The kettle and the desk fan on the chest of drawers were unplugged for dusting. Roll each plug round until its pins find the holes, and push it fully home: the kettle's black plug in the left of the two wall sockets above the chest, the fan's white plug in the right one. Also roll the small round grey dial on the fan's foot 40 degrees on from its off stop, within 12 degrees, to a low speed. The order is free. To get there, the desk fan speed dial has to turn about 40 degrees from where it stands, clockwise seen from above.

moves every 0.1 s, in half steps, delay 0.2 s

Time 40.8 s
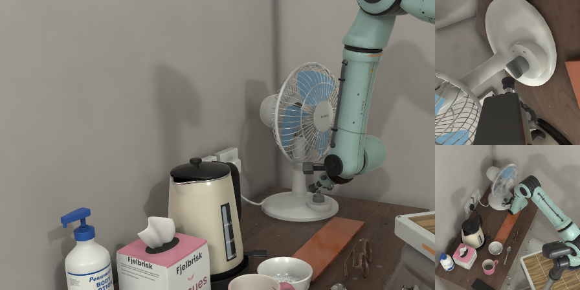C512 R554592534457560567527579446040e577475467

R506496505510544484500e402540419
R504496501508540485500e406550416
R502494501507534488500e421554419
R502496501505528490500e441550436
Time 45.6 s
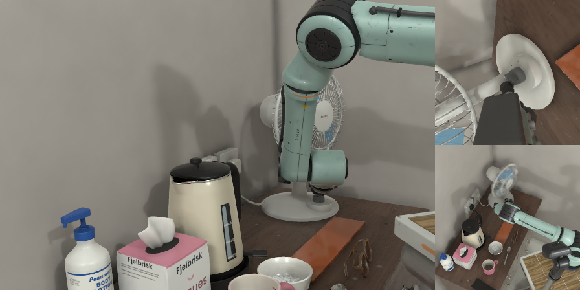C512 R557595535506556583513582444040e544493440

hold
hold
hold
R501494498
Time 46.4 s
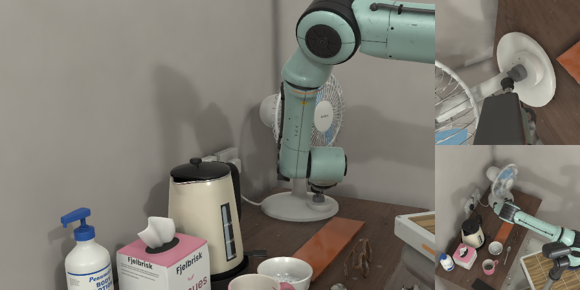C512 R557593534506556582513581443040e544492439

R498454444
R496452432
R496450430
R498458438e495454449
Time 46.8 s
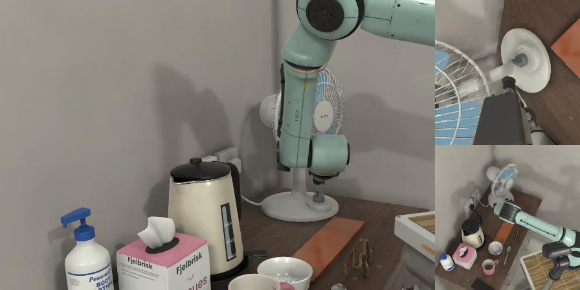C512 R556583525506556583514582444040e543482433

R499468454e496470459
R499482475
hold
hold
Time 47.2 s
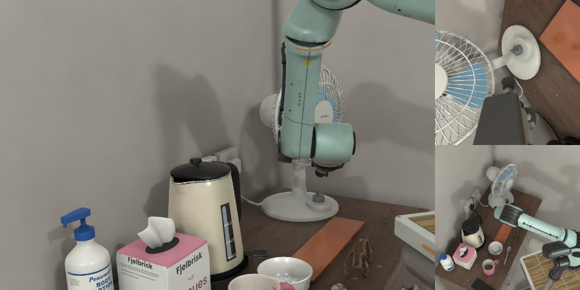C512 R555575513506556583513582444040e542472422

R502498499
hold
hold
R504496499
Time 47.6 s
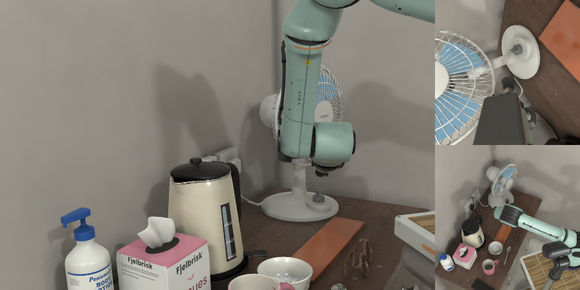C512 R555575513506556583513582444040e542471422

hold
R504498499
hold
hold
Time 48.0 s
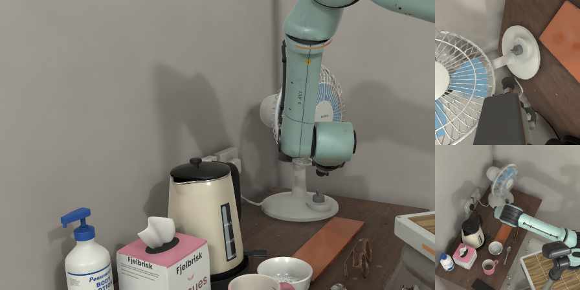C512 R555575513506556583513582444040e542471422

hold
hold
hold
hold
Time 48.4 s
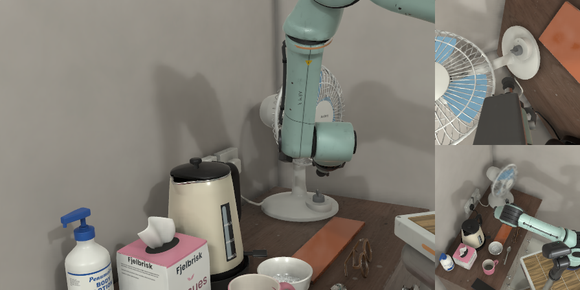C512 R555575513506556583513582444040e542471422

hold
hold
hold
hold
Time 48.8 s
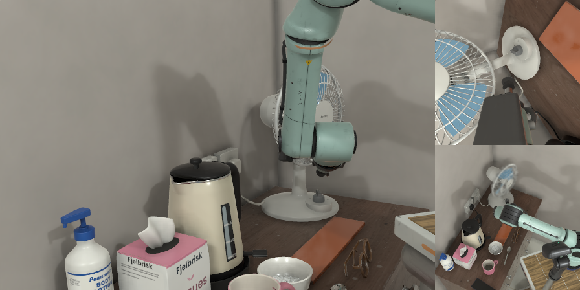C512 R555575513506556583513582444040e542471422

hold
hold
hold
hold
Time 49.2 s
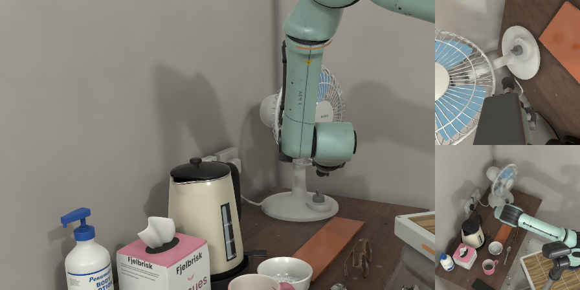C512 R555575513506556583513582444040e542471422

hold
hold
hold
hold
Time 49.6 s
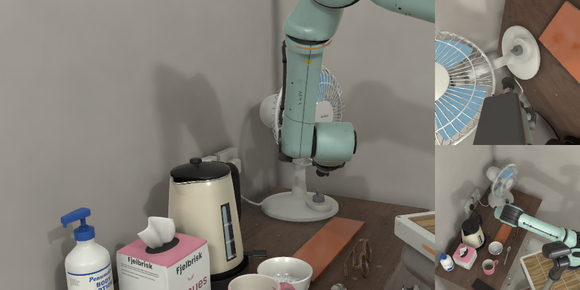C512 R555575513506556583513582444040e542471422

hold
hold
hold
hold
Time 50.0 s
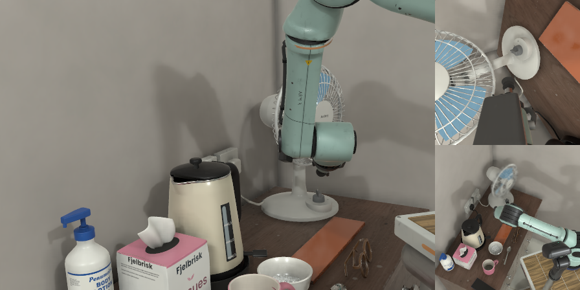C512 R555575513506556583513582444040e542471422

done
